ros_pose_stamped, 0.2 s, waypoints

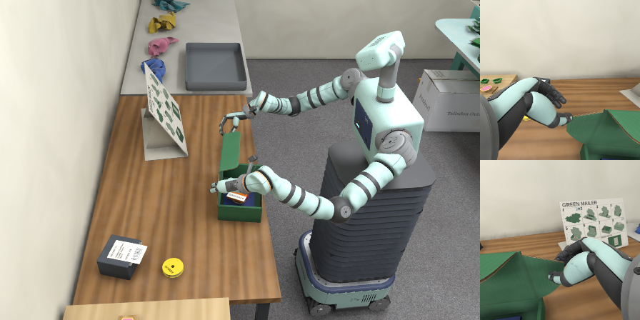R 640 -101 200, 41 57 -71, 81 -59 0, 16, tips 13 25 105, 18 53 105, 3 54 106. L 697 258 249, 17 -68 -71, -97 -25 0, 20, tips 13 -23 104, 18 -55 105, 3 -55 105. Base. Camera 807 1341 1292, -12 -75 -65, -99 12 4
right_pose: {position: {x: 0.6405, y: -0.1013, z: 0.1998}, orientation: {x: -0.823, y: -0.419, z: -0.341, w: 0.175}}
right_gripper: {position: 0.0160}
right_thumb: {thumb_x: 0.0130, thumb_y: 0.0250, thumb_z: 0.1045}
right_index: {index_x: 0.0180, index_y: 0.0533, index_z: 0.1051}
right_middle: {middle_x: 0.0032, middle_y: 0.0539, middle_z: 0.1057}
left_pose: {position: {x: 0.6974, y: 0.2576, z: 0.2488}, orientation: {x: 0.730, y: -0.567, z: 0.301, w: 0.234}}
left_gripper: {position: 0.0197}
left_thumb: {thumb_x: 0.0125, thumb_y: -0.0231, thumb_z: 0.1044}
left_index: {index_x: 0.0176, index_y: -0.0554, index_z: 0.1052}
left_middle: {middle_x: 0.0034, middle_y: -0.0555, middle_z: 0.1048}
base: {forward: 0.0000, left: 0.0000, turn_left: 0.000}

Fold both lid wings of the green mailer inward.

right_pose: {position: {x: 0.6405, y: -0.1015, z: 0.1998}, orientation: {x: -0.823, y: -0.419, z: -0.341, w: 0.175}}
right_gripper: {position: 0.0159}
right_thumb: {thumb_x: 0.0135, thumb_y: 0.0245, thumb_z: 0.1045}
right_index: {index_x: 0.0180, index_y: 0.0534, index_z: 0.1057}
right_middle: {middle_x: 0.0032, middle_y: 0.0538, middle_z: 0.1057}
left_pose: {position: {x: 0.7003, y: 0.2678, z: 0.2397}, orientation: {x: 0.739, y: -0.556, z: 0.303, w: 0.231}}
left_gripper: {position: 0.0200}
left_thumb: {thumb_x: 0.0130, thumb_y: -0.0232, thumb_z: 0.1038}
left_index: {index_x: 0.0175, index_y: -0.0555, index_z: 0.1053}
left_middle: {middle_x: 0.0034, middle_y: -0.0556, middle_z: 0.1048}
